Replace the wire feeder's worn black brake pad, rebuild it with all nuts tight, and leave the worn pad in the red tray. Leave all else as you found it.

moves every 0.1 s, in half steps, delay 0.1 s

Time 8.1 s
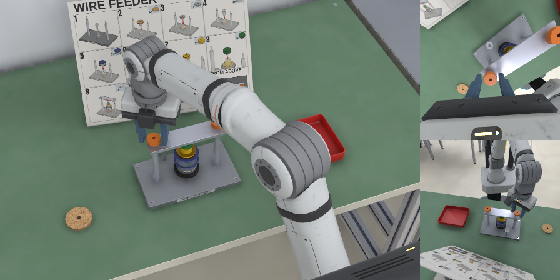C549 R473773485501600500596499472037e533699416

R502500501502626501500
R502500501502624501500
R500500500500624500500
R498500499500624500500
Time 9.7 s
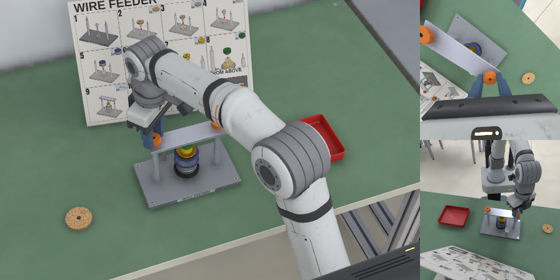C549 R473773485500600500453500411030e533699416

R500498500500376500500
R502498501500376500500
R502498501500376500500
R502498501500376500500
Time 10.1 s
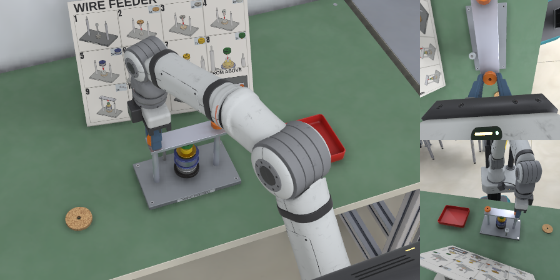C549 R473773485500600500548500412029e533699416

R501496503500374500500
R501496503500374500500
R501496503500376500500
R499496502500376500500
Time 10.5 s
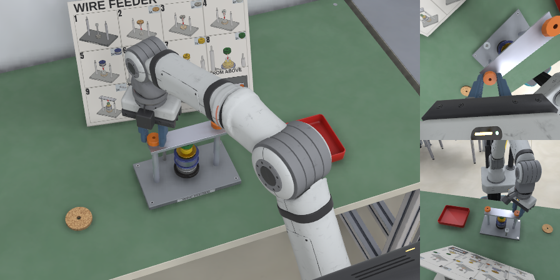C549 R473773485500600500596500472029e533698416

R499496502500376500500
R499496502500376500500
R499496502500376500500
R499496502500374500500
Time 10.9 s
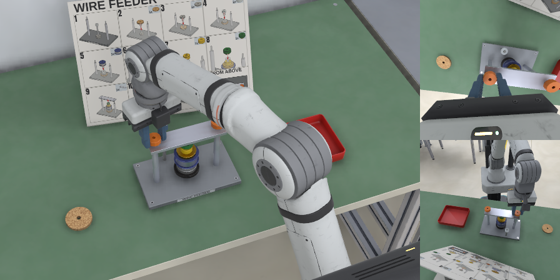C549 R473773485500600500576500565029e533698416

R499496502500374500500
R497494501500376500500
R497494501500376500500
R497494501500376500500
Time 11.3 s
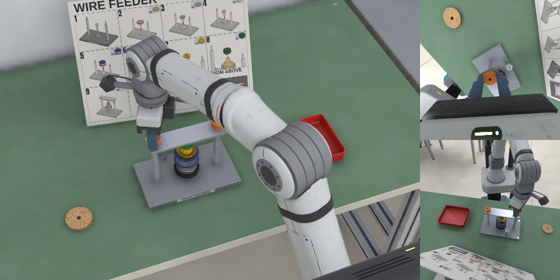C549 R473773485500600500496500600029e533698416

R497494501500374500500
R497494501500374500500
R498494499500376500500
R498494499500376500500
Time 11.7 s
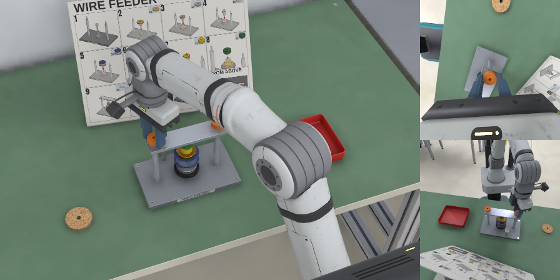C549 R473773485500600500419500559029e533698416

R498494499500376500500
R498494499500374500500
R498492499500382500500
R500492500500424500500
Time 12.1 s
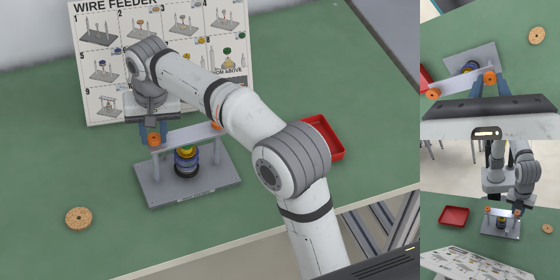C549 R473773485500600500403500475029e533699416

hold
hold
hold
R500496500500550500510
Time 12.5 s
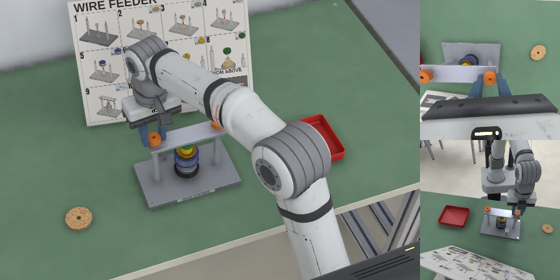C549 R473773485500600500411500454029e533699416

R500498500500600500508
R500498500500624500500
R501502498500624500500
R501502498500624500500
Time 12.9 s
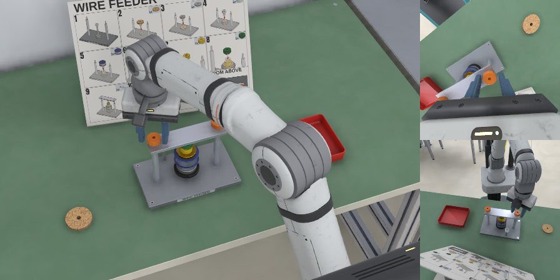C549 R473772485500600500402500519037e533698416

R501502498500624500500
R500502500500624500500
R500500500500624500500
R500498500500626500500
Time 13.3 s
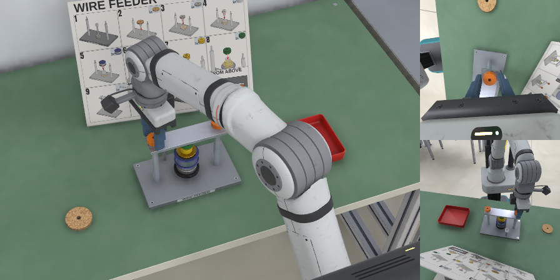C549 R473773485500600500453500588037e533698416

R500498500500626500500
R500500500500624500500
R500500500500624500500
R500500500500624500500
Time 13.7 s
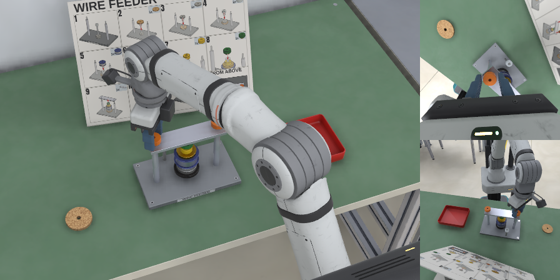C549 R473773485500600500540500592037e533698416

R500500500500624500500
R500500500499624502500
R501500498499624502500
R503498499500626500500
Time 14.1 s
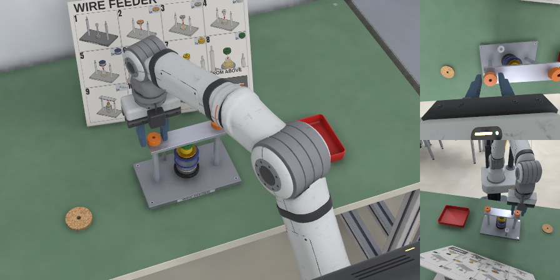C549 R473773485500600500593500537037e533699416

R500498500500626500500
R500500500500624500500
R500500500500624500500
R500500500500624500500
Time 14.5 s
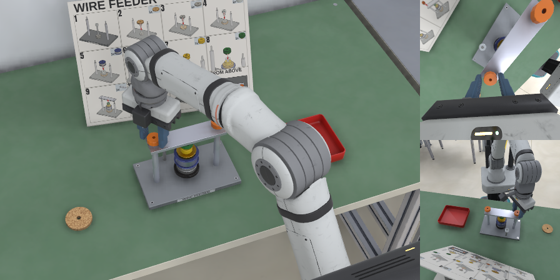C549 R473773485500600500581500442037e533699416

R500500500500624500500
R500500500500624500500
R500498500500626500500
R500498500502626501500
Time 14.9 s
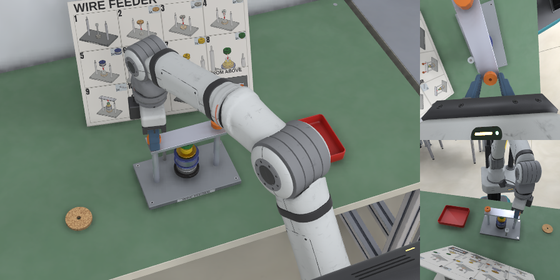C549 R473773485500600499517499401037e533699416

R500500500502616501500
R501500498500574500500
hold
R500500500500504500500
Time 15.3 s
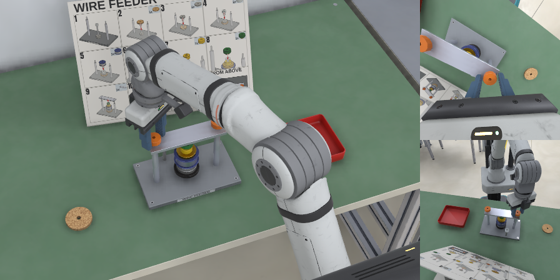C549 R473773485500600500442500418037e533699416

hold
R500498500500492500482
R500498500500450500500
R500498500500406500500
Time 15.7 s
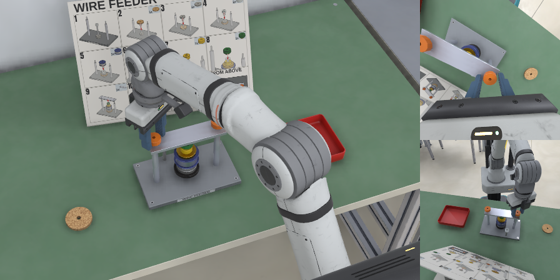C549 R473773485500600500447500415034e533699416

R500500500500382500500
R502500501500376500500
R502500501500374500500
R502498501500374500500
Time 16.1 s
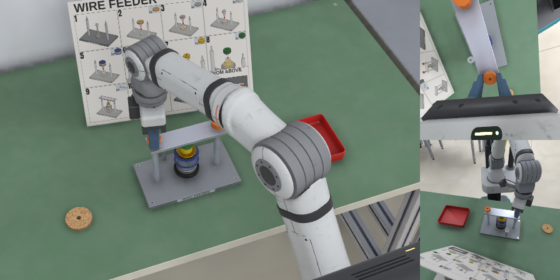C549 R473772485500600500516500401029e533699416

R502498501500376500500
R501498503500376500500
R501498503500376500500
R501498503500376500500
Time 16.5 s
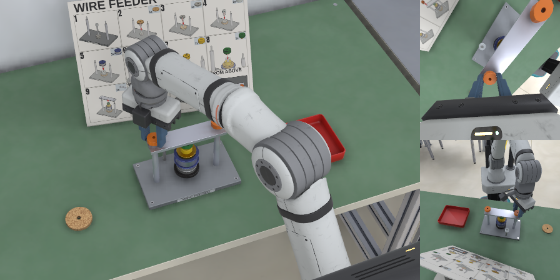C549 R473772485500600499587500451029e533699416

R501498503500376500500
R499498502500374500500
R498498504500374500500
R498498504500376500500
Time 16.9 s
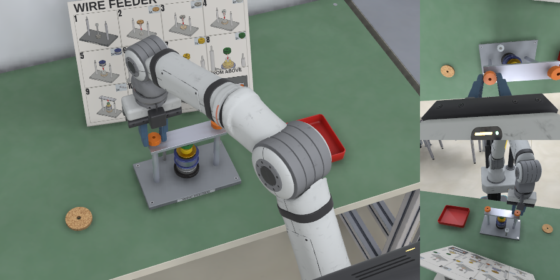C549 R473772484500600500593500537029e533698416

R498496504500376500500
R496496503500376500500
R497496501500374500500
R497496501499374502500
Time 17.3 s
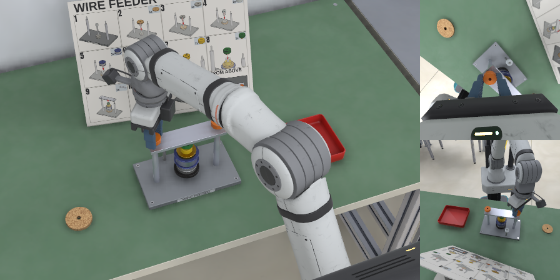C549 R473772485501600499519500598029e533699416

R497496501499376502500
R497496501499376502500
R497496501499376502500
R498496499499374502500
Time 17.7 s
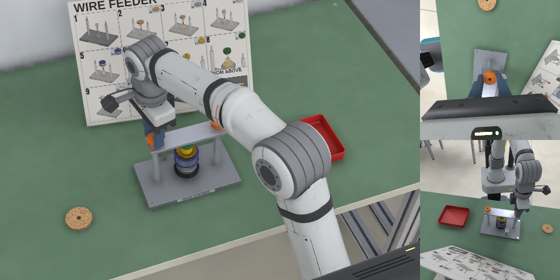C549 R473772485501600500435500576029e533699416

R498496499499374502500
R498494499498376499500
R498494499498376499500
R498494499500384500500
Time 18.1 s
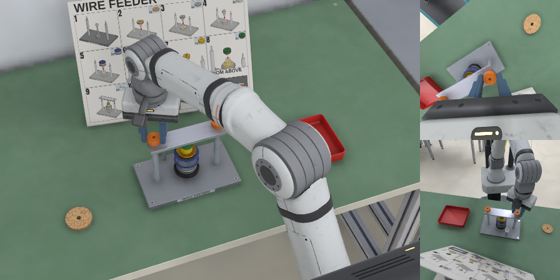C549 R473772485500600500400500508029e533699416

R498494499500424500500
hold
hold
R501494498500500500500
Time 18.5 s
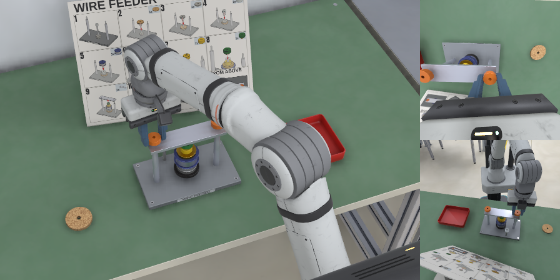C549 R473772485500600500411500454029e533699416

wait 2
R500498500500550500510
R500500500500600500508
R501502498500624500500
R501502498500624500500
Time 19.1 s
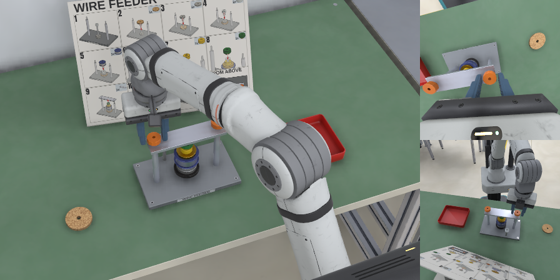C549 R473772485500600500401500486039e533699416

R501500498500624500500
R500500500500624500500
R500500500500626500500
R500500500500626500500
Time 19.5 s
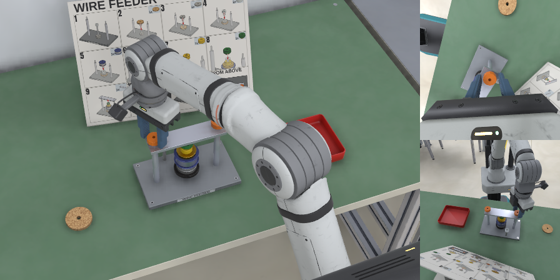C549 R473772485500600500419500559037e533699416

R500500500500624500500
R500500500500624500500
R500500500500624500500
R501498498500624500500
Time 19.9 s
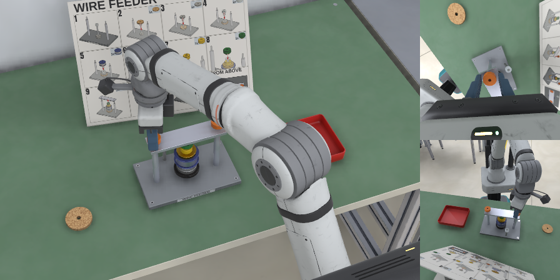C549 R473772485500600500507500600037e533699416

R500500500500624500500
R500500500500624500500
R500500500500624500500
R500498500500626500500
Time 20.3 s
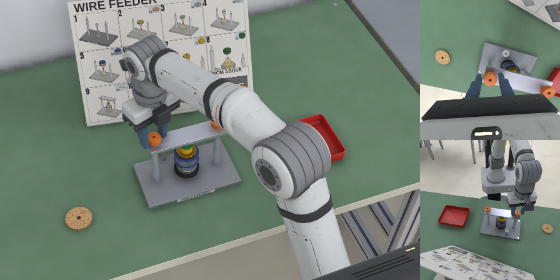C549 R473773485500600500582500557037e533699416

R500498500500626500500
R500500500500624500500
R500500500500624500500
R500500500500624500500
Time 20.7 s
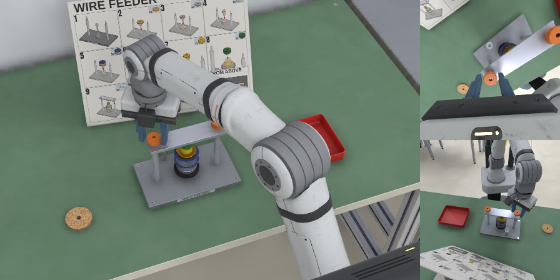C549 R473772485501600500596499471037e533699416

R502500501502624501500
R502500501502624501500
R501498498500626500500
R500498500500626500500
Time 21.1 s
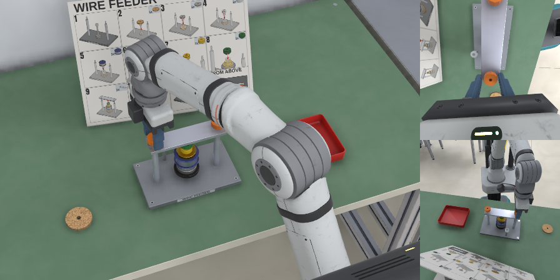C549 R473772485500600500538500407037e533699416

R500500500500624500500
R500500500500616500500
R501500498500574500500
R500500500500530500500
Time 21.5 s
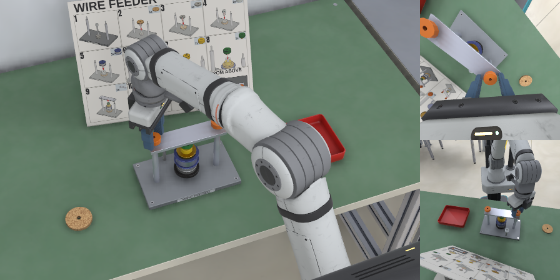C549 R473772485500600499453500412037e533699416

hold
hold
R500498500500450500481
R501498498500400500500
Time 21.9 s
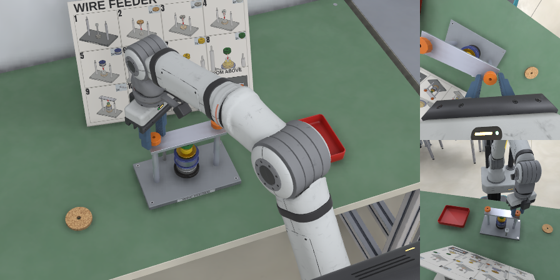C549 R473772485500600499442500419037e533699416

R501498498500376500500
R500500500500374500500
R500498500500374500500
R502498501500376500500
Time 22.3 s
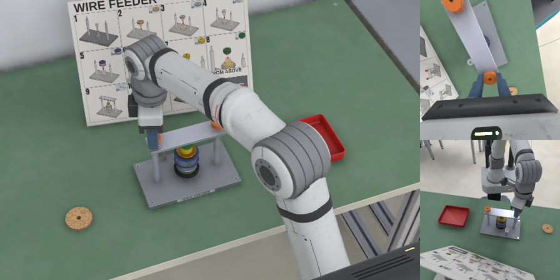C549 R473772485500600500516499401028e533699416

R502498501500376500500
R501498503500376500500
R501498503500376500500
R499498502500376500500
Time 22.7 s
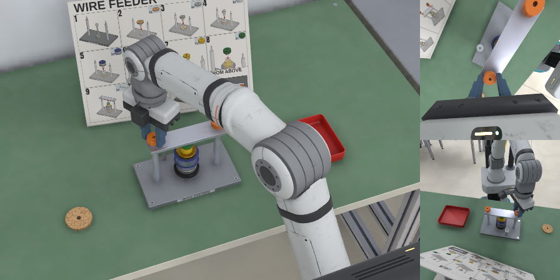C549 R473772485501600500587499451028e533699416

R499498502500374500500
R499498502500374500500
R499496502500376500500
R499496502500376500500
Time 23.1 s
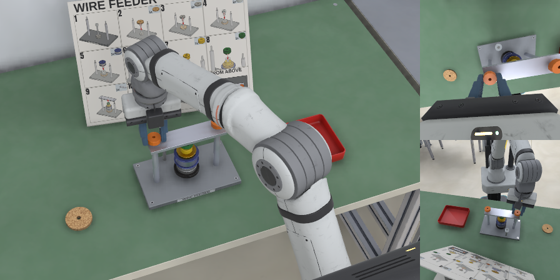C549 R473772485500600500593499537028e533698416

R499496502498374499500
R497496501498374499500
R497496501500376500500
R497496501499376502500
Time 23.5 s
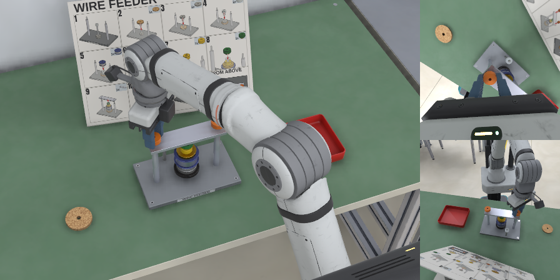C549 R473772485501600500529500596028e533699416

R497496501499376502500
R497496501499376502500
R497496501500374500500
R498494499500374500500
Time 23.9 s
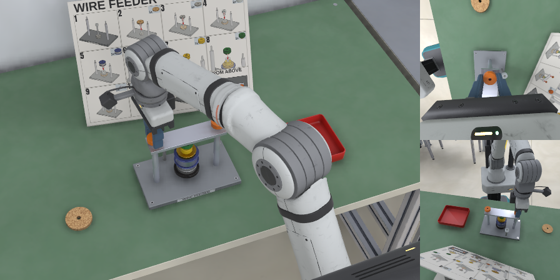C549 R473772485500600500444500583028e533698416

R498494499498376499500
R498494499498376499500
R498494499500376500500
R498494499500384500500
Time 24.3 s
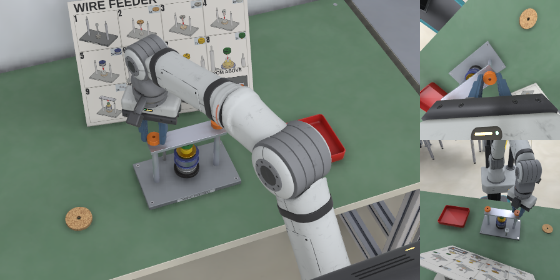C549 R473772485500600500400500508028e533699416

R498494499500424500500
hold
R500494500500494500500
hold
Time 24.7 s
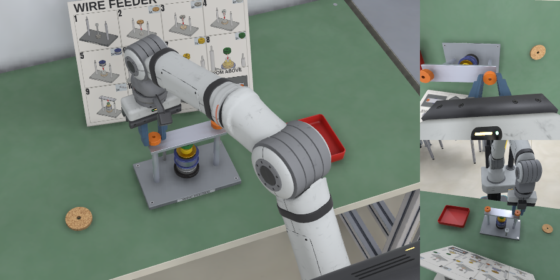C549 R473772485500600500411500454028e533699416

hold
R500498500500550500510
R500500500500600500509
R500500500500624500500
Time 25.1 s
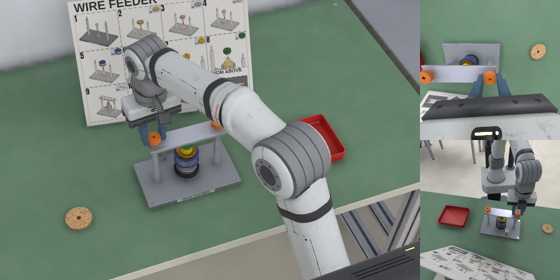C549 R473772485500600500407500464028e533699416

R501502498500626500500
R501502498500626500500
R500500500500624500500
R500500500500624500500
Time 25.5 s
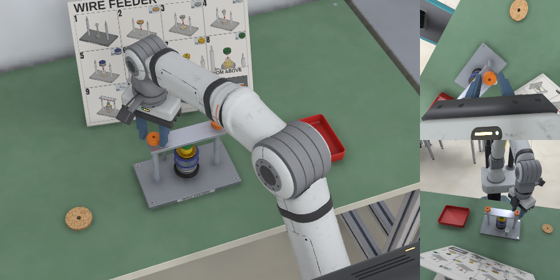C549 R473772485500600500414500550037e533699416

R500500500500624500500
R501498498500624500500
R500498500500624500500
R500500500500626500500
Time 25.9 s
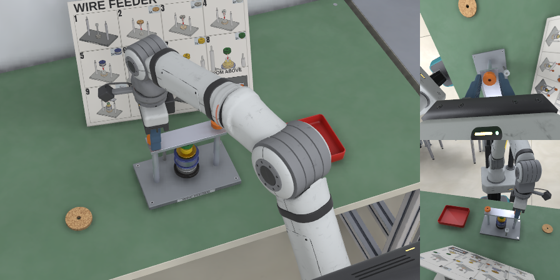C549 R473772485500600500474500596037e533699416

R500500500500626500500
R501500498500624500500
R501500498500624500500
R500500500500624500500
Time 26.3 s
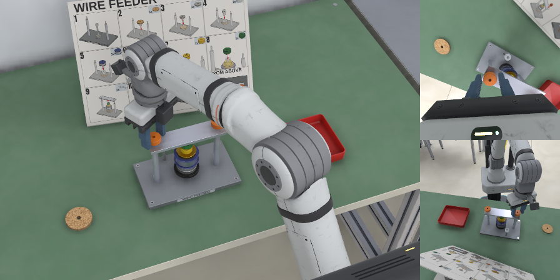C549 R473772485500600500568500574037e533698416

R500500500500624500500
R500500500500624500500
R500498500500624500500
R500498500500624500500
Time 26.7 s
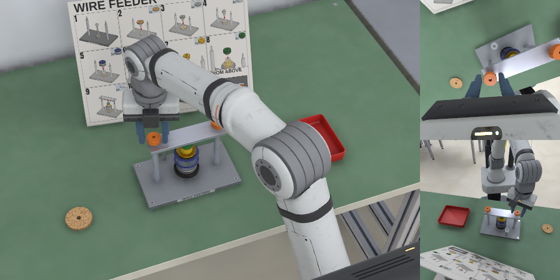C549 R473772485500600500600500505037e533699416

R500500500500626500500
R500500500502626501500
R500500500502624501500
R500498500500624500500
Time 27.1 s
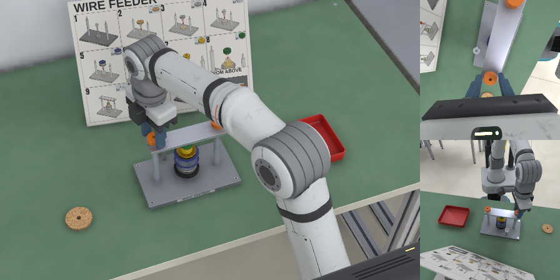C549 R473772485500600500557500418037e533699416

R500500500500624500500
R500500500500624500500
R501498498502616501500
R500498500500576500500
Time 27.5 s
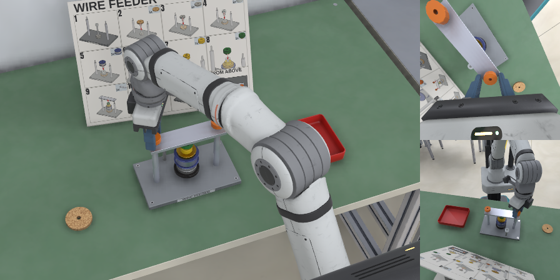C549 R473772485500600500472500404037e533699416

R500500500500530500500
hold
hold
hold
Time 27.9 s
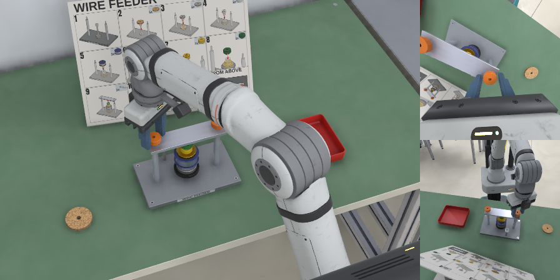C549 R473772485500600500442500419037e533699416

hold
R500500500500450500481
R500498500500400500500
R500498500500378500500
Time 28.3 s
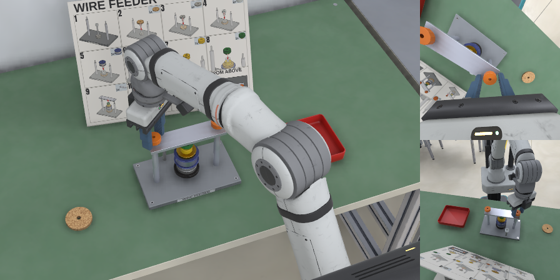C549 R473772485500600500462500407032e533699416

R502498501500376500500
R502498501500376500500
R502498501500376500500
R502498501500376500500
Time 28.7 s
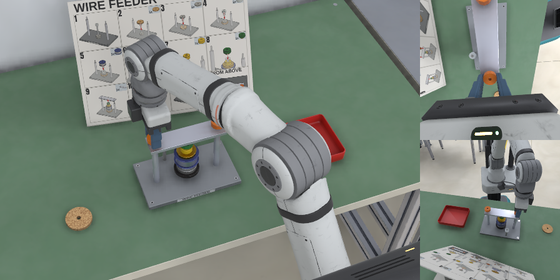C549 R473772485500600500538500407028e533698416

R501498503500374500500
R501498503500374500500
R501498503500376500500
R501496503500376500500
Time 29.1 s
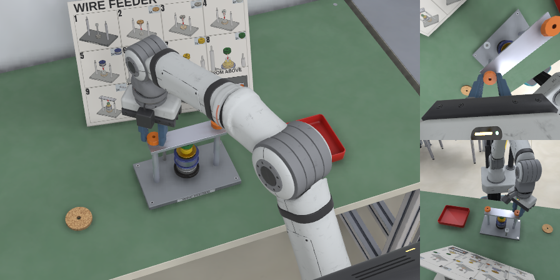C549 R473772484500600500598500483028e533698416

R498496504500376500500
R498496504500376500500
R498496504500374500500
R498496504500374500500
